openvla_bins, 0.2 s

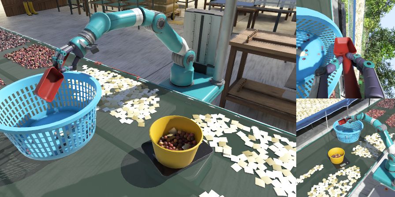R -290 -104 723, -50 77 -39, -26 -56 -79, 10, tips 0 -12 122, 10 8 122, -10 16 123. Camera 608, -2 -83 -55

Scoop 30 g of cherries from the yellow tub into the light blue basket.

132 122 127 126 128 127 0 128 127 129 128 128 128 128 127 128
